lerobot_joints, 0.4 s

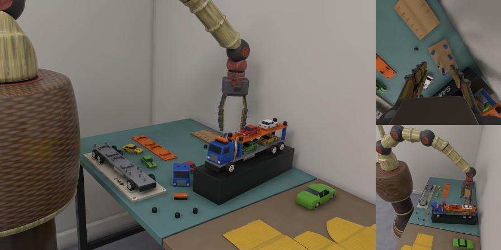R joints 15 58 28 45 0 48 -58, 766 -200 118, 1 0 -100, 68 -74 1, 65. Torso joints 398. Base. Camera -354 -944 573, 72 62 -33, 66 -75 4
{"j1.pos": 15.2, "j2.pos": 58.1, "j3.pos": 27.9, "j4.pos": 45.3, "j5.pos": 0.0, "j6.pos": 48.0, "j7.pos": -57.7, "grip.pos": 49, "t1.pos": 398.3, "forward.pos": 0.0, "left.pos": 0.0, "turn_left.pos": 0.0}

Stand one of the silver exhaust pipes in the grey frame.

{"j1.pos": 15.5, "j2.pos": 61.9, "j3.pos": 27.3, "j4.pos": 43.2, "j5.pos": 0.1, "j6.pos": 47.0, "j7.pos": -58.0, "grip.pos": 21, "t1.pos": 398.2, "forward.pos": 0.0, "left.pos": 0.0, "turn_left.pos": 0.0}
